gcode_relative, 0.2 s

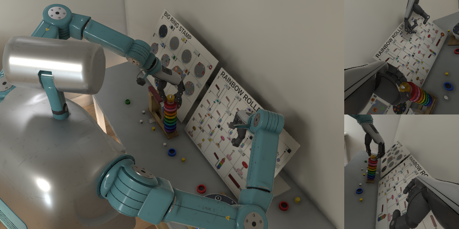R 519 -230 1002, -17 26 -95, 82 57 0, 32, tips 16 14 109, 15 80 109, 7 44 74. L 521 47 996, 0 0 -100, -75 66 0, 24, tips 15 -27 124, 25 -67 125, 5 -66 125. Base. Camera -254 -628 1975, 53 45 -72, 66 -75 1

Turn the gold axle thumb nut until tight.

T2 G91 G1 X0.0 Y0.3 Z0.0 A0.3 B0.0 C19.2 S28.8
T2 M100 (thumb) -0.1 1.1 0.1
T2 M100 (index) 0.0 -1.2 0.0
T2 M100 (middle) 0.0 -2.8 0.0
